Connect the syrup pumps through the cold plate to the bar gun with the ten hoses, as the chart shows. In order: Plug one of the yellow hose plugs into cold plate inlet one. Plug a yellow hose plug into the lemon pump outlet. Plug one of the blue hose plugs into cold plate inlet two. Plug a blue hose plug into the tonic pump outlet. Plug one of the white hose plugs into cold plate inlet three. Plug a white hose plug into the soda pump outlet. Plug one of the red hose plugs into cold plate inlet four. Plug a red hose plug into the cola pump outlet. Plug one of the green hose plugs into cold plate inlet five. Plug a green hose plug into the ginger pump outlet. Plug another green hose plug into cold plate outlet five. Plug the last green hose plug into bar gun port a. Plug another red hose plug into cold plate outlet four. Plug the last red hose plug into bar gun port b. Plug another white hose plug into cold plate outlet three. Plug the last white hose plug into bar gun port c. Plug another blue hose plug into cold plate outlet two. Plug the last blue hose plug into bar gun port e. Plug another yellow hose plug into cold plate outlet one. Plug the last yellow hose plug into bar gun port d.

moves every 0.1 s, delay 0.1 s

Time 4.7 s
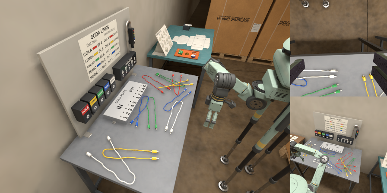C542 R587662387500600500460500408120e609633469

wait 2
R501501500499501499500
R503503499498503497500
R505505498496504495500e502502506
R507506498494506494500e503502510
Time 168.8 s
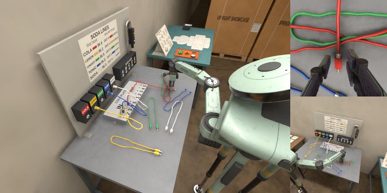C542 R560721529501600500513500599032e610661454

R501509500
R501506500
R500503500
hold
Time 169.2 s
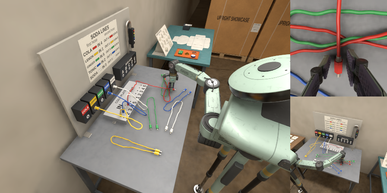C542 R560723529501600500513500599032e611663454

R500500500500500500468
R500500500
hold
hold
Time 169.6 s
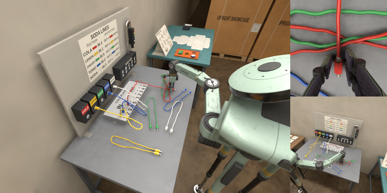C542 R560723529501600500513500599018e611663454

hold
hold
hold
hold
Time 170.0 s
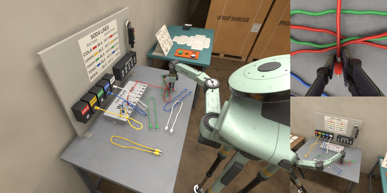C542 R560723529501600500513500599015e611663454

hold
hold
R500494500
R500486500
R499472499500498501500
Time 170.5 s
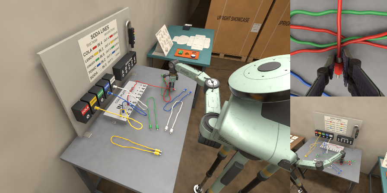C542 R560722529501600500513500599014e611662454

R497461496500495501500e498480497
R493448492500488500500e495472495
R487442487500480501500e493470495
R482441482500476501500
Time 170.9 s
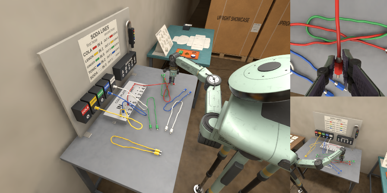C542 R558704526500600501501499600014e610655453

R480443479500475501500
R478444477500475501500
R477446476500476501500e488475493
R474446474501475501500e486474492
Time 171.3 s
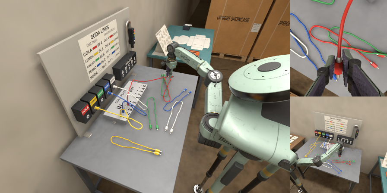C542 R549680517498600501465498594014e607644450

R473450472501475501500e485477493
R468458467501475501500e487482494
R462469461501475501500e487485496
R458482457501476501500e489491497
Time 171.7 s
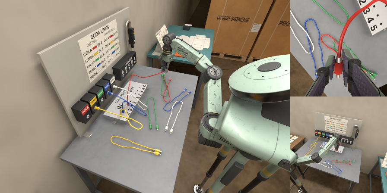C542 R535659502496600503431495572014e601633447

R456491455501476501500e488495500
R456497455501476501500e487498501
R455500455501475501500e484499502
R454501453501475501500e480500502
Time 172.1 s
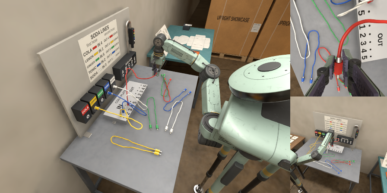C542 R516656483494600503410493543015e595631447

R454500453501475501500e476500502
R455500454501476501500e473500501
R455500454502475501500e470499500
R455500454502475501500e467500499
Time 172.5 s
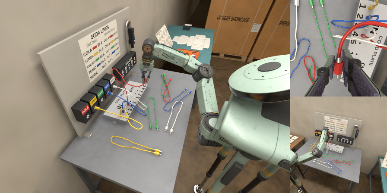C542 R497657463492600503401492508015e584631447

R455500454502475501500e464500497
R456500454502476501500e462500495
R455500454503476501500e460500492
R455500454503476501500e457500489
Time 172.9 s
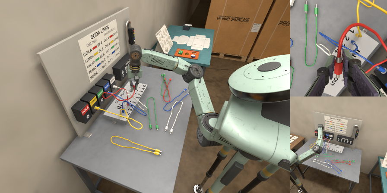C542 R480657446491599504403492476015e572630446

R455500453503475501500e456500486
R455500453503475501500e455500483
R454500453503475501500e454501479
R455500454503476501500e454501475
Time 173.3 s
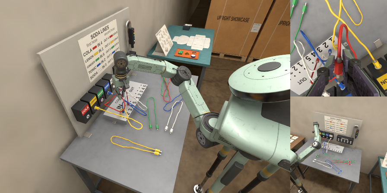C542 R459656424489599505421494440015e548630437

R454501453504475501500e454502471
R454503453504475501500e455504468
R457510458504476501500e460507469
R461527471503477501500e468515479
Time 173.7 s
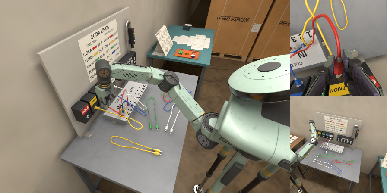C542 R443657407487599505443497418015e533631427

R467542487503480501500e477522492
R474545501502489501500e485525501
R479539507501496501500e488521501
R485527507e494514501
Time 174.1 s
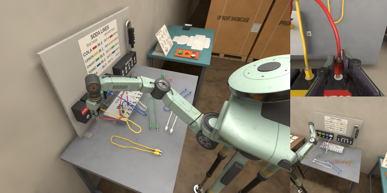C542 R428675402486599506464500407015e521641421

R491516505
R496507503
R499502502500500500500
hold
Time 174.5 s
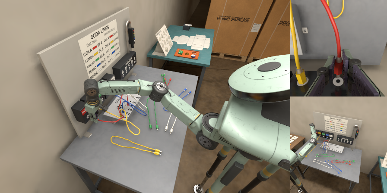C542 R426679403485599506464500407015e519643421

hold
R497501501500498500500
R494501503500496500500
R493501503500496500500
R494500502
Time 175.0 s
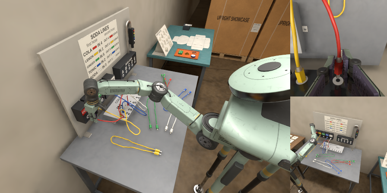C542 R425679404485599505467500406015e519644420

R495500502
R495500502
R495500502
R494500502
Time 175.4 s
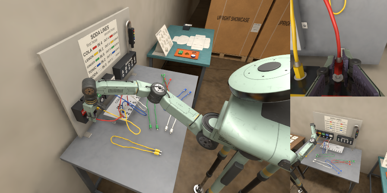C542 R422679405485599505469500405015e517644418

R493501503500500501500
R491501504501500503500
R491501504
R489501504501500504500
